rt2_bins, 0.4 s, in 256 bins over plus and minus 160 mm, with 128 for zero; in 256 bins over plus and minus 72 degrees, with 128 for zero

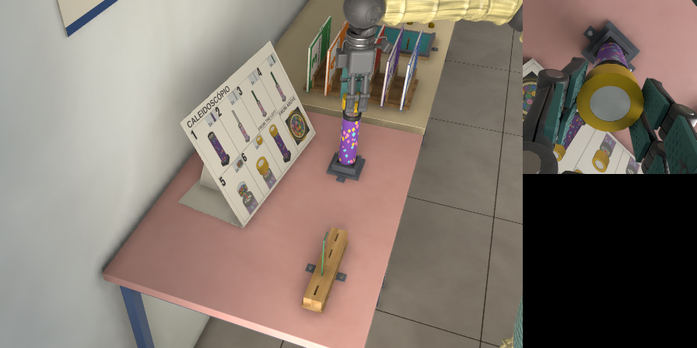R 602 -408 218, 0 0 -100, -39 92 0, 50. Camera 460 725 964, 24 -71 -66, -95 -31 -1

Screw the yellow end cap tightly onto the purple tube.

0 128 128 118 128 128 128 155
